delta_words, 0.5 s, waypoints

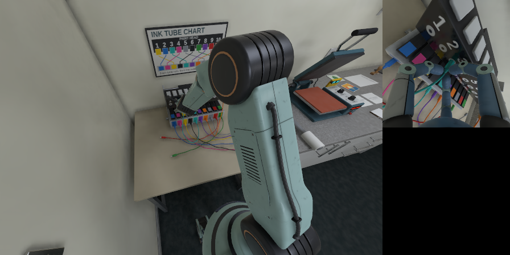R -50 540 605, -14 66 74, 80 -37 48, 14, tips 0 -15 133, 13 7 133, -13 8 133. Base. Head -14 52. Camera 1556, 0 78 62, 100 0 0

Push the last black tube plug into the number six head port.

R right 25 up 31 near 34 cw 3 open 13t500493500i506504500m495503500 B500500500
